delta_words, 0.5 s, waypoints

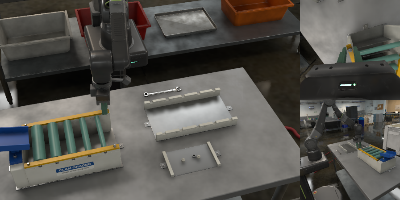R -152 1035 999, 0 100 0, 8 0 -100, 22. Base. Camera 1167, 1 70 71, 100 -2 0

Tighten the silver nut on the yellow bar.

R right 0 ccw 58 B500500500
